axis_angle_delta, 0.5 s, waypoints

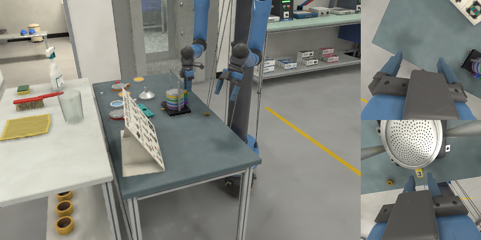R 417 -45 122, 0 0 -100, -46 -89 0, 34. L 548 318 225, 43 -6 -90, -14 -99 0, 93. Base. Camera 1663 1077 822, -63 -61 -48, -68 73 -2

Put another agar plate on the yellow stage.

right position: -3.2 -7.2 2.6; rotation: -0.33 -0.34 0.88 3.8; gripper: 7.4
left position: 0.0 0.0 0.0
base: 0.0 0.0 0.0
